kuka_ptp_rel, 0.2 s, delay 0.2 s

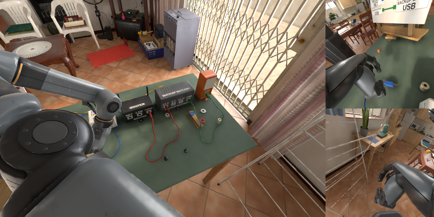R joints 92 85 -79 123 -92 115 -8, 416 -267 284, 28 -2 -96, -40 -91 -9, 7, tips 17 30 107, 25 63 109, 6 44 75, -13 40 67. L joints 69 116 -117 124 -86 77 41, 164 422 62, -5 28 -96, 93 36 5, 12, tips 17 -27 108, 26 -66 109, 6 -44 75, -13 -40 66. Torso joints 663. Base. Head 35 50. Camera 114 45 614, 53 37 -77, 57 -82 0

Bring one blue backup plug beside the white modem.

R: PTP_REL {A1 0.00, A2 0.18, A3 0.03, A4 0.18, A5 0.03, A6 -0.03, A7 0.02}
R: GRIP(7.6)
L: PTP_REL {A1 -2.28, A2 -4.74, A3 -1.06, A4 -2.29, A5 -1.02, A6 -4.04, A7 0.86}
L: GRIP(12.0)
